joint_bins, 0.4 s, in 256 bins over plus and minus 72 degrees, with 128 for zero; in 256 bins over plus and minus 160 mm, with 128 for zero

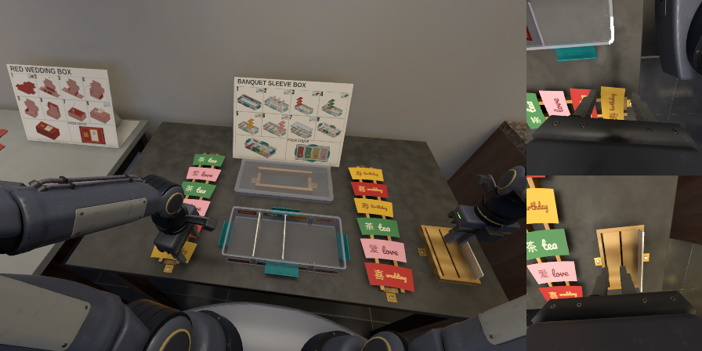R joints 26 17 -8 98 -17 56 -25, 383 -459 87, 0 1 -100, 0 -100 -1, 20. L joints -10 0 -9 136 -28 47 -78, 276 240 78, 0 0 -100, -99 14 0, 62. Torso joints 445. Base. Camera 49 10 655, 65 9 -76, 13 -99 0

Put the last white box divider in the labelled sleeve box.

137 135 126 113 133 133 114 46 128 128 128 128 128 128 128 145 128 128 128 128
